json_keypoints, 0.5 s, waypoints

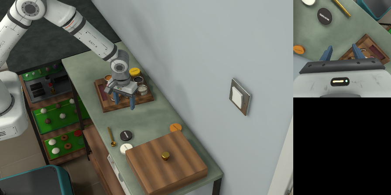R 569 -162 82, 1 0 -100, -68 73 0, 64. Base. Camera 319 -1281 1186, 22 70 -68, 94 -33 -4
{"arm": {"points": [567.8, -162.0, 202.5, 597.2, -192.9, 82.7, 540.0, -131.2, 82.3]}, "base": [0.0, 0.0, 0.000]}

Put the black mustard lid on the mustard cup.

{"arm": {"points": [538.9, -259.9, 179.3, 568.1, -291.3, 59.6, 511.0, -229.5, 59.1]}}
